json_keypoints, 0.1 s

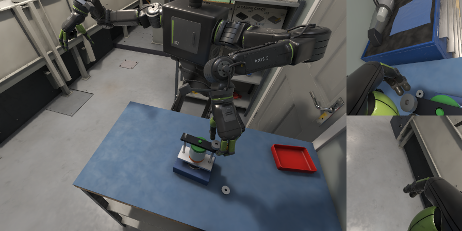R 437 -376 271, -1 0 -100, 92 -39 -1, 96, tips 15 -12 123, 24 105 124, 6 106 125, -10 40 66, -21 39 60. L 514 383 203, -1 1 -100, -61 -79 0, 38, tips 15 -20 124, 24 -73 125, 6 -73 125, -10 -41 61, -21 -39 55. Base. Camera 829 422 639, -57 -37 -74, -57 82 2
{"right": {"points": [438.2, -376.0, 390.8, 383.8, -353.0, 271.3, 490.6, -398.1, 270.3], "thumb": [15.1, -12.3, 123.0], "index": [23.9, 105.4, 124.4], "middle": [6.1, 106.3, 125.3], "ring": [-9.9, 39.7, 66.2], "little": [-21.4, 39.2, 59.6]}, "left": {"points": [515.1, 382.0, 323.3, 496.4, 360.0, 203.3, 531.7, 405.8, 203.3], "thumb": [14.6, -20.0, 124.1], "index": [23.8, -72.8, 125.2], "middle": [6.5, -73.0, 125.1], "ring": [-9.6, -41.3, 60.7], "little": [-21.2, -38.8, 55.0]}, "base": [0.0, 0.0, 0.000]}

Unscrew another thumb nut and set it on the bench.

{"right": {"points": [438.4, -376.1, 390.8, 384.0, -353.2, 271.3, 490.8, -398.4, 270.3], "thumb": [14.9, -12.0, 123.1], "index": [23.1, 105.6, 124.3], "ring": [-9.9, 39.8, 66.1], "little": [-21.2, 38.5, 60.1]}, "left": {"points": [515.1, 382.5, 322.4, 488.4, 370.4, 202.6, 539.7, 395.3, 202.2], "thumb": [14.6, -20.6, 124.1], "index": [23.8, -72.9, 125.2], "middle": [6.5, -73.1, 125.1], "ring": [-9.7, -40.9, 62.8], "little": [-20.9, -39.1, 56.4]}, "base": [0.0, -0.1, 0.000]}
